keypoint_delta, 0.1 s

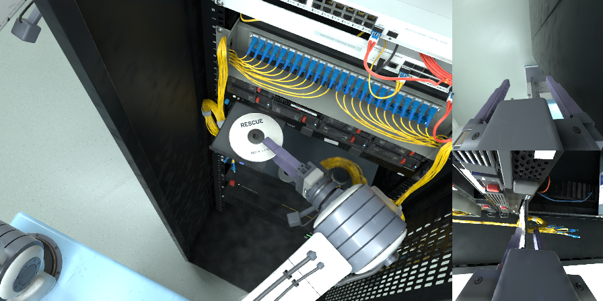R 96 841 368, -66 16 73, 11 99 -12, 25. L -218 590 426, 0 100 0, 90 0 -44, 80. Camera 1219, 0 92 39, 100 0 0

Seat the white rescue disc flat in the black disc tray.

R487503505501507500500498500 L500500500
